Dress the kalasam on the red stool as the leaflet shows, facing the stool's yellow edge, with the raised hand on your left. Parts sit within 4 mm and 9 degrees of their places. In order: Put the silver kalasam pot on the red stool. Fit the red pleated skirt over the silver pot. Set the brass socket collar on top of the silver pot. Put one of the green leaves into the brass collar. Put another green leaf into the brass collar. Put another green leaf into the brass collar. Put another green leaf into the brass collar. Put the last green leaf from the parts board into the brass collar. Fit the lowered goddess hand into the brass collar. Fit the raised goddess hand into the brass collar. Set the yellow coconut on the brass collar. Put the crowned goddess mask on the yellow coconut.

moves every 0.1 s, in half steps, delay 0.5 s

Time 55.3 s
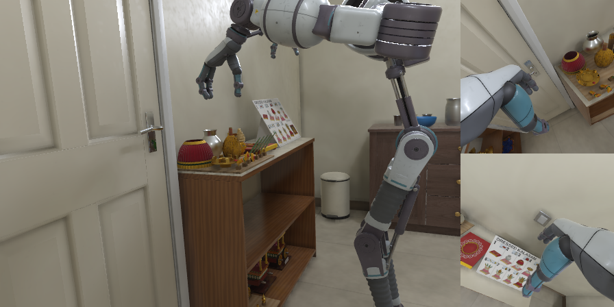C509 R584444769500600500412500547119t521486652i530630654m506630655e710440773 L494496539500600500588500452086t522496653i530389654m506389654e599470451

hold
hold
hold
hold
hold
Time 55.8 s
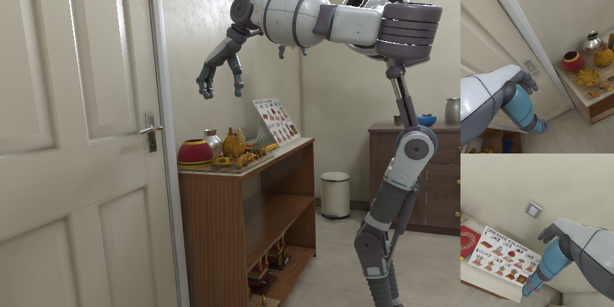C509 R595444780499600500412500548119t521486652i530630654m506630655e722438769 L494496539500600500588500452086t522496653i530389654m506389654e599470451

L500502500
L499504502
L497504503501500498500
L497504503503500500500e496508505
L499506504503500500500e499514504
L498508506503500500500e500516503
L496510507504500498500e496512505
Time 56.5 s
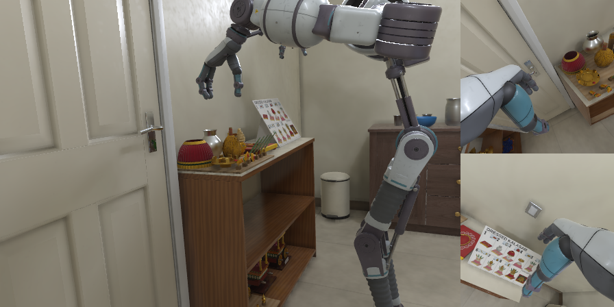C509 R595444780500600500412500548119t521486652i530630654m506630655e722438768 L494497539500600500588500452086t522496653i530389654m506389654e599470451

L496512507504500498500e496512505
L495510509504502498500e496516505
L497516510504502498500e495516506
L494512513507500498500e495516506
L495514515507500498500e494516508
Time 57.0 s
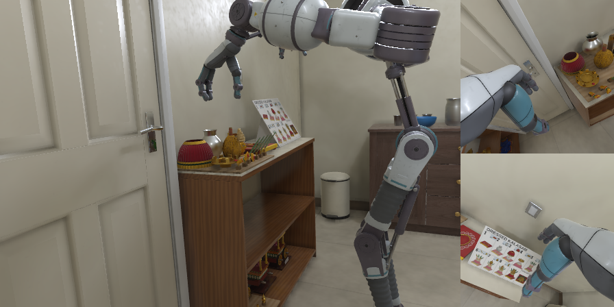C509 R595444780500600500412500548119t521486652i530630654m506630655e722438768 L494498540501600502588500452086t522496653i530389654m506389654e598472452

L495516515507502498500e492518509
L494518516507502498500e491520511
L493520520507502498500e491524511
L492518522507502498500e490526512
L492520525507502498500e485524514
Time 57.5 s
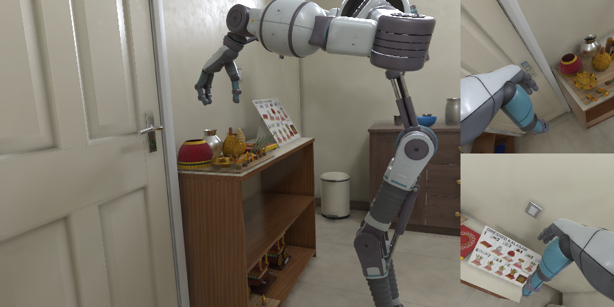C509 R595444780500600500412500548119t521486652i530630654m506630655e722438768 L492502544503600507587501451086t522496653i530389654m506389654e597477454

L492518528507502498500e487524512
L494522529508504497500e487530515
L491520532510504498500e486530517
L491522535510504498500e486528517
L493522539508504497500e482528518
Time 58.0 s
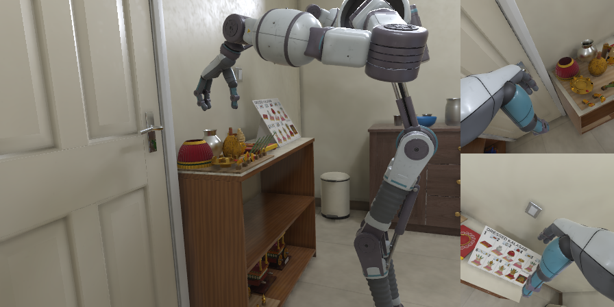C509 R595444780500600500412500548119t521486652i530630654m506630655e722438768 L491507549506599513586502449086t522496653i530389654m506389654e594483457

L491520542510504498500e480528520
L491520545510504498500e479528522
L492520546510506498500e478528523
L493518549510506498500e476528525
L493520552508506497500e472528526
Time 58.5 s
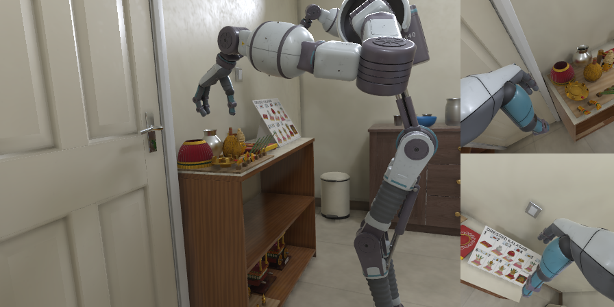C509 R595444780500600500412500548119t521486652i530630654m506630655e722438768 L489512557508598519585503447086t522496653i530389654m506389654e590488460

L492516556510506498500e471526528
L492516559510506498500e471526528
L493514560510508498500e470524529
L492514562508508499500e467522532
L492510564508508499500e466520534
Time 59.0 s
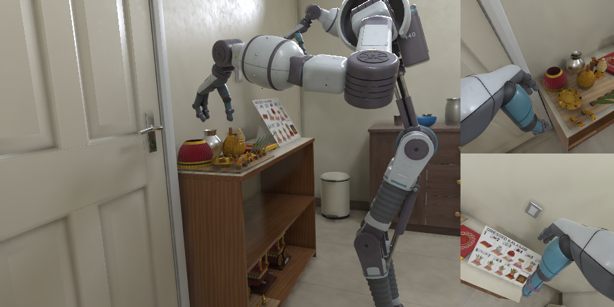C509 R595444780500600500412500548119t521486652i530630654m506630655e722438768 L487517569512596527582505443086t522496653i530389654m506389654e584495466

L495512567507508498500e466520534
L497512568507510498500e463516534
L498508570507510501500e463514534
L497504571507510501500e463512534
L499504572506510500500e460508537
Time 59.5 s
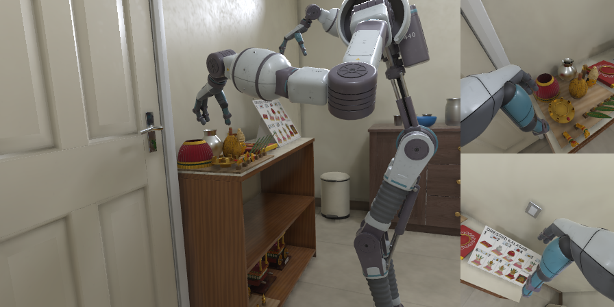C509 R595444780500600500412500548119t521486652i530630654m506630655e722438768 L485521587517593533578508438086t522496653i530389654m506389654e573502475

L500502571506510500500e459504536
L501502572506510500500e459504536
L503502571504510501500e459502536
L503498571503510503500e458496537
L504498569503512503500e459492539
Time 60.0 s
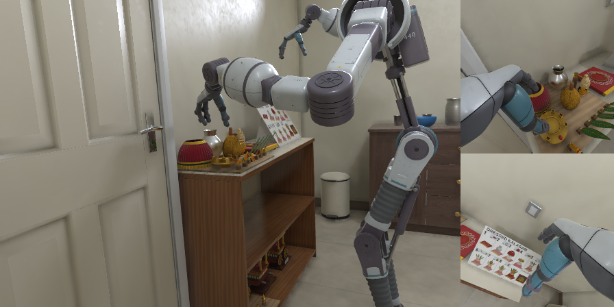C509 R595444780500600500412500548119t521486652i530630654m506630655e722438768 L484523606521591537572511431086t522496653i530389654m506389654e562505485

L504498569503512503500e459490539
L504496566503510503500e458488537
L505498565500510503500e459486536
L505496562500510503500e459482536
L503492561499510504500e459478536
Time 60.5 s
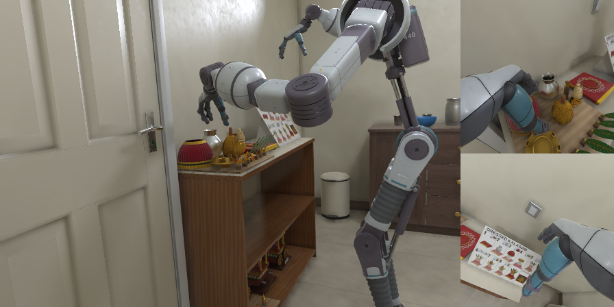C509 R595444780500600500412500548119t521486652i530630654m506630655e722438769 L485524625525590537564513425086t522496653i530389654m506389654e550505495

L507498556499510504500e462478536
L506494555499510504500e463474534
L506494552499510504500e463470534
L505496549498510506500e464470533
L502496544496508507500e466470531
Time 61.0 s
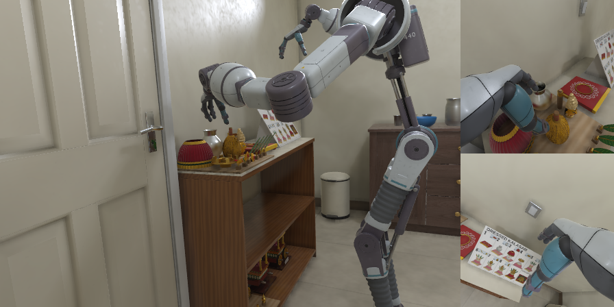C509 R595444780500600500412500548119t521486652i530630654m506630655e722438769 L486523643526590535556515418086t522496653i530389654m506389654e539500505

L501494543496508507500e466466531
L500496540495508506500e467464530
L499494536495508506500e471464528
L500496531495506506500e472464526
L498496530496506507500e475462523
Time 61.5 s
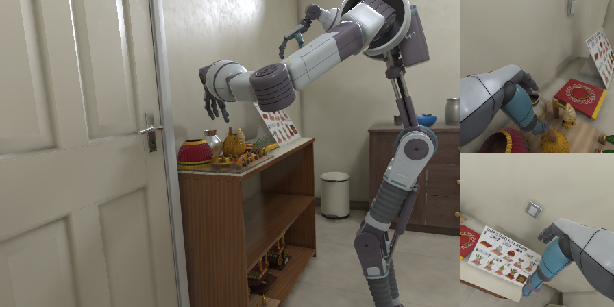C509 R595444780500600500412500548119t521486652i530630654m506630655e722438768 L488522657525592530547515413086t522496653i530389654m506389654e529492515

L496498526495506506500e475462523
L493494523494506508500e478460523
L493496520494504508500e479460522
L491494516495504509500e482460518
L490498512494504508500e483462517
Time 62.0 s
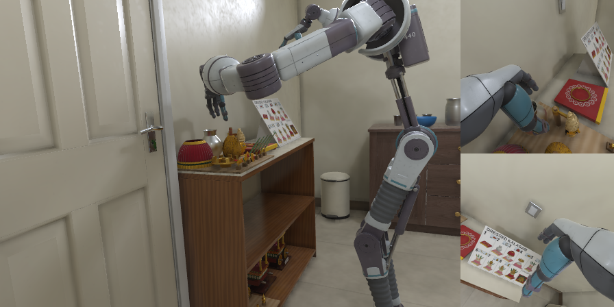C509 R595444780500600500412500548119t521486652i530630654m506630655e722438768 L487521665522595524541514410086t522496653i530389654m506389654e522485521

L488496511494504508500e483462517
L488494511495504506500e486462517
L487496510495502506500e487464515
L486494507495502509500e488464514
L488498505494502508500e490466512
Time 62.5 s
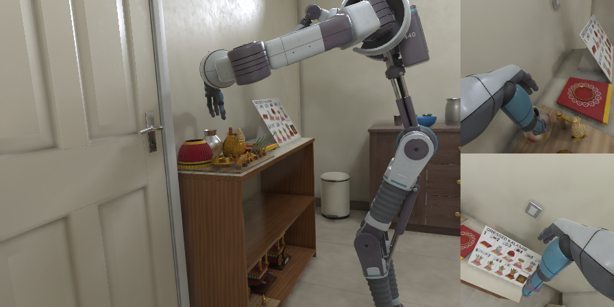C509 R595444780500600500412500548119t521486652i530630654m506630655e722438768 L485521671516597518535511407086t522496653i530389654m506389654e516474527

L486494504495502506500e491466511
L486494501495502506500e492468509
L486496498495502506500e494472508
L484494500495500506500e494472508
L486494501496500505500e495474506
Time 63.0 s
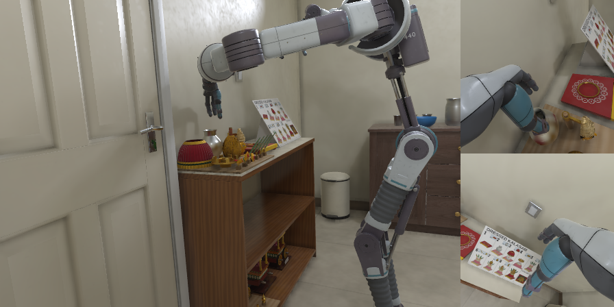C509 R595444780500600500412500548119t521486652i530630654m506630655e722438768 L482520673511599512532508406086t522496653i530389654m506389654e512464531

L488496498496500505500e495476506
L488494498498500506500e496478505
L490494499498502506500e498480506
L491496498497502503500e498484506
L491496498497500503500e499484504
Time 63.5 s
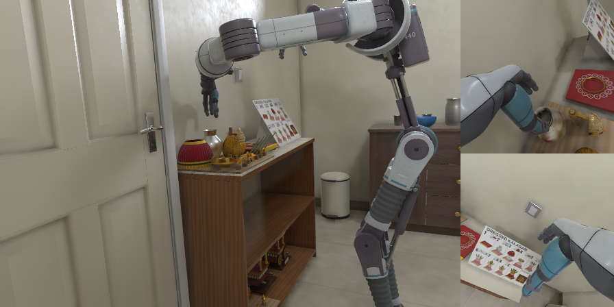C509 R595444780500600500412500548119t521486652i530630654m506630655e722438768 L477518673505600507530505405086t522496653i530389654m506389654e510456534

L494500498e499488504
L494496500499500502500e497490503
L496500499499500502500e497494503
hold
L497494500
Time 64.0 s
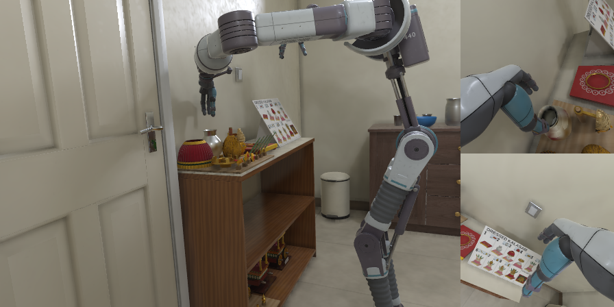C509 R595444780500600500412500548119t521486652i530630654m506630655e722438768 L474517672501600505529504404086t522496653i530389654m506389654e509450536

hold
hold
hold
L501510498
L503522497
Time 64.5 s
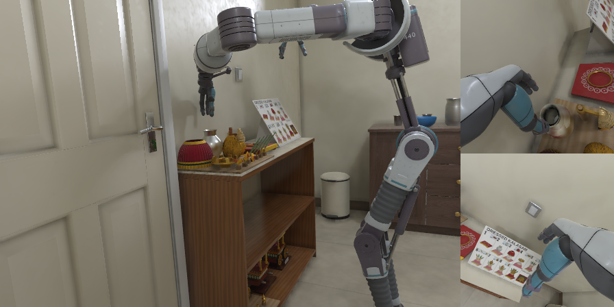C509 R595444780500600500412500548119t521486652i530630654m506630655e722438769 L473517672499600503529503404086t522496653i530389654m506389654e509448536

L504542495500498500500
L504556495
L504570495e502524504
L501570498
L500562500
